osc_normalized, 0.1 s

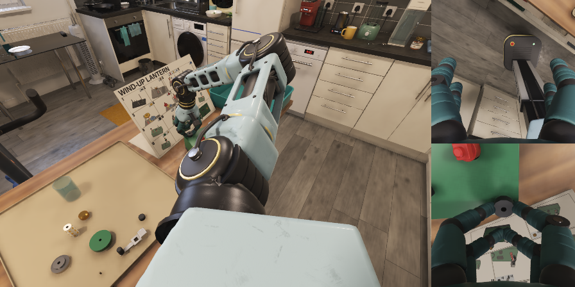R 246 -686 98, 9 -12 -99, 81 59 0, 17, tips 18 -16 131, 19 17 131, -19 5 126, -19 -5 126. L 328 227 344, 0 0 -100, 0 -100 0, 112, tips 19 66 131, 19 -66 131, -19 -66 131, -19 66 131. Base. Head -83 44. Camera 61 -82 623, 9 -71 -69, -99 -12 0

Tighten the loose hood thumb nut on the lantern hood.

[-0.007, -0.003, 0.000, 0.002, 0.000, -0.097, 0.97, 0.000, 0.000, 0.000, 0.000, 0.000, 0.000, 0.000, 0.000, 0.000, 0.000, 0.000, 0.000, 0.000, 0.000, 0.000, 0.000, 0.000, 0.000, -1.00, 0.000, 0.000, 0.000, 0.000, 0.000, 0.000, 0.000, 0.000, 0.000, 0.000, 0.000, 0.000, 0.000, 0.000, 0.000, 0.000, 0.000]
